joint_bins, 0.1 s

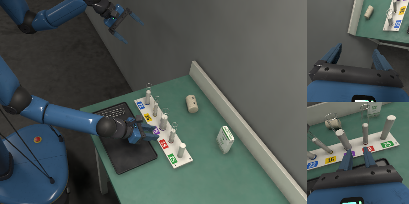R joints 24 8 74 43 -34 127, 639 -368 906, 86 4 -51, 5 -100 2, 35. L joints -20 18 108 0 -77 116, 638 15 1125, 71 -25 -66, -71 -21 -68, 94. Torso joints 785. Camera 367 -1010 1924, 24 60 -76, 96 -28 8

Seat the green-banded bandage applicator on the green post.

123 124 143 103 105 149 95 128 128 128 128 128 128 255 128
